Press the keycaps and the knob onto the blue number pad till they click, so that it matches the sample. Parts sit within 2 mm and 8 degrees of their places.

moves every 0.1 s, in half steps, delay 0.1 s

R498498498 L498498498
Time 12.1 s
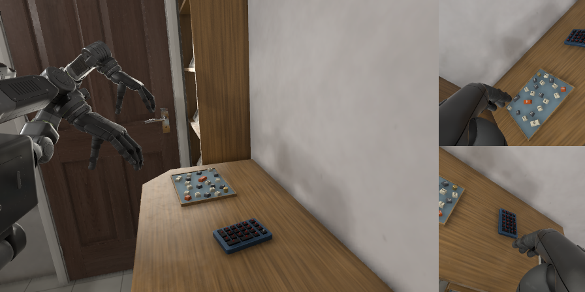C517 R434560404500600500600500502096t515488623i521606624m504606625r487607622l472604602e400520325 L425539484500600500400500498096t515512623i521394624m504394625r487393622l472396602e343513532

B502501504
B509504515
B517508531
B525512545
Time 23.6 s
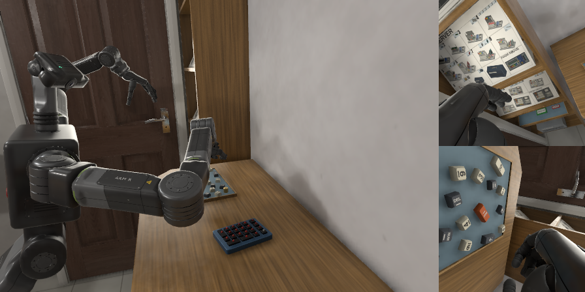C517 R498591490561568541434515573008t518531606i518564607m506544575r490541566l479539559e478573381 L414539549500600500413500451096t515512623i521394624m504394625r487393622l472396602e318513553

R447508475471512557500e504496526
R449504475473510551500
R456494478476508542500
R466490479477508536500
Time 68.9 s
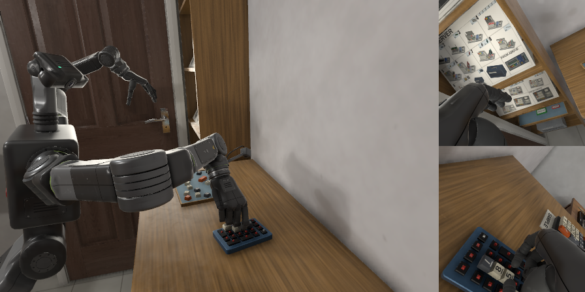C517 R508607403500600500542500409008t518531606i518564608m507543569r490541560l478540554e466550355 L414539549500600500413500451096t515512623i521394624m504394625r487393622l472396602e318513553

R489466575500474500500r500498504l501499504
R484478606500462500500m500501502e526472566
R482490622500456500500e528470578
R480494624500456500500r500501501l500500501e526478584
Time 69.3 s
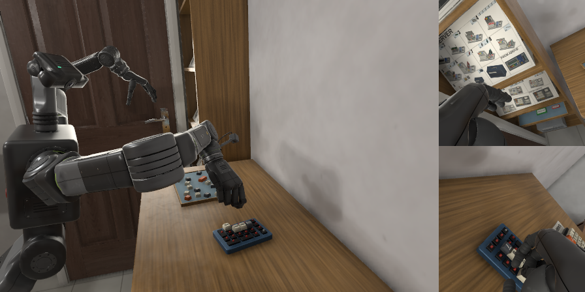C517 R505601424500600500565500424008t518531606i518564608m507544574r490539564l479539559e471543368 L414539549500600500413500451096t515512623i521394624m504394625r487393622l472396602e318513553

R480498624500456500500r500501501e522482588
R482500624502456500500r500501501e518488589
R482498624502456500500r500501501e514492587
R480498624502454500500e508490584
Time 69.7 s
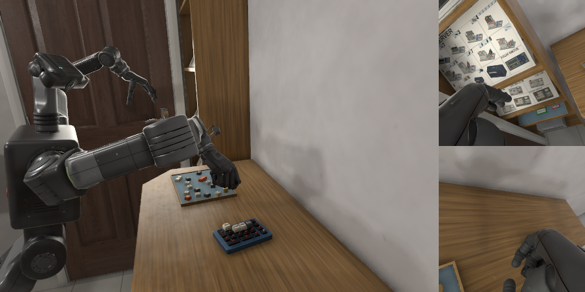C517 R501601452500600499586500449008t518531606i518564608m507544574r490540565l478539559e475540387 L414539549500600500413500451096t515512623i521394624m504394625r487393622l472396602e318513553

R480498624502454500500r500500501
R482496624502456500500
R482496624502456500500
R482502622502456500500e492504583
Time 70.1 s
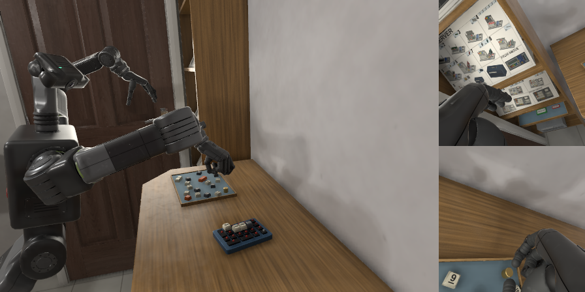C517 R497601479500600499598500480008t518531606i518564608m507544574r490540566l478539559e475540406 L414539549500600500413500451096t515512623i521394624m504394625r487393622l472396602e318513553

R483512620502456500500e490512581
R485526612502460500500e489522575
R488534584502470500500
R495532551502480498500
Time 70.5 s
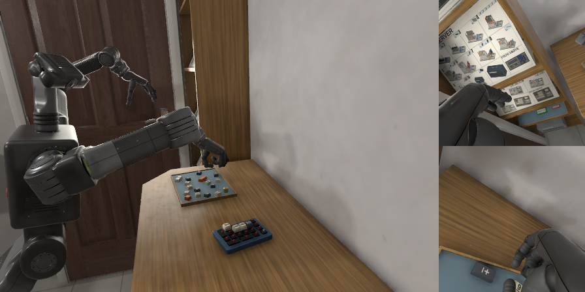C517 R493606503499600499600501508008t518531606i518564608m507544574r490540566l478539559e473544422 L414539550500600500413500451096t515512623i521394624m504394625r487393622l472396602e318513553

R498526522502490498500
R500516504
R500508498
R500502496
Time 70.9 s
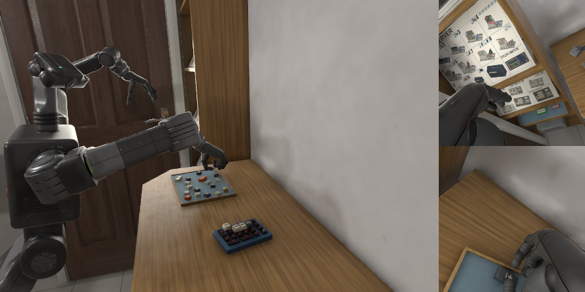C517 R493610506500600499599500513008t518531606i518564608m507544574r490540566l478539559e473547425 L414539549500600500413500451096t515512623i521394624m504394625r487393622l472396602e318513553

hold
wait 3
R500496496
R501496494
hold
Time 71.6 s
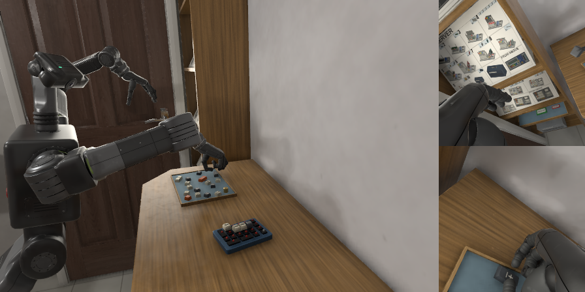C517 R493611506500600500599500513008t518531606i518564608m507544574r490540566l478539559e473547425 L414539549500600500413500451096t515512623i521394624m504394625r487393622l472396602e318513553

R500498498
hold
hold
R498508496500498500500
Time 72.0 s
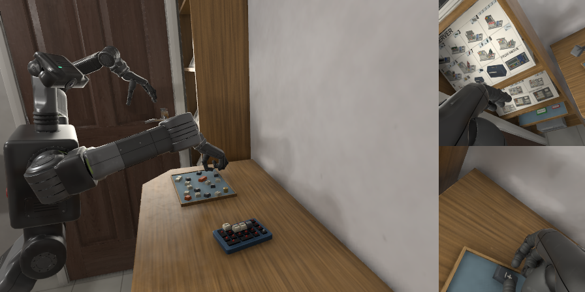C517 R493611506500600500599500513008t518531606i518564608m507544574r490540566l478539559e473547424 L414539549500600500413500451096t515512623i521394624m504394625r487393622l472396602e318513553

R498516496
R500516498
R500508498
hold
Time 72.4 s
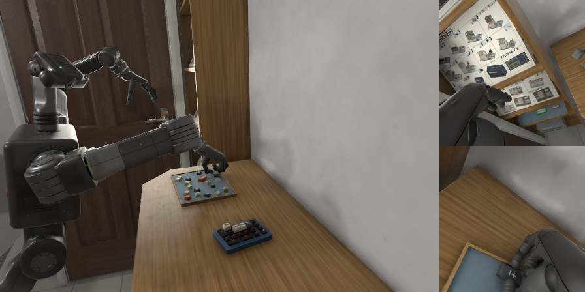C517 R493614506500600500599500514008t518531606i518564608m507544574r490540566l478539559e473548424 L414539549500600500413500451096t515512623i521394624m504394625r487393622l472396602e318513553

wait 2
R500498498t499505500i500495500
hold
Rt500504500i500495500
Rt501500499i501498499
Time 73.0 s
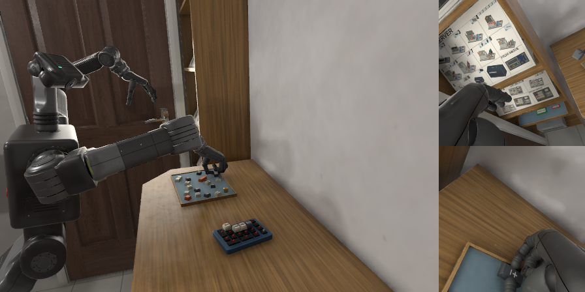C517 R493614506500600500599500513005t517533607i518562608m507544574r490540566l478539559e473549425 L414539549500600500413500451096t515512623i521394624m504394625r487393622l472396602e318513553

Rt501504497i501495497m500500498r500500498l501501499
Rt501508495i502491495m500500497r500500497l501500497
Rt501509495m500500497
Rt501511495i502490495m500500497r500500497l501500497
